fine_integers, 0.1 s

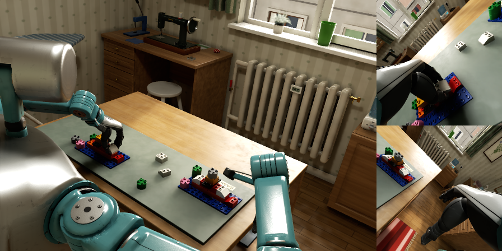R 480 -403 163, 0 0 -100, 100 0 0, 96, tips 15 -12 123, 21 106 124, 4 106 125. L 531 209 61, 0 -1 -100, -100 -3 0, 26, tips 15 -27 124, 21 -67 125, 4 -68 125. Camera -209 -617 750, 73 50 -47, 61 -79 9
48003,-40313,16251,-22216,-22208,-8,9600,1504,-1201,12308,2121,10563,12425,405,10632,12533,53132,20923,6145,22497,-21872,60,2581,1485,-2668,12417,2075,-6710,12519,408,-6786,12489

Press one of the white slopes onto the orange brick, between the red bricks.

48000,-40317,16248,-22216,-22206,-8,9600,1500,-1198,12308,2123,10560,12426,403,10630,12534,53211,21327,5945,22494,-21874,62,1091,1780,-5170,11570,2018,-4928,11944,432,-5932,12211
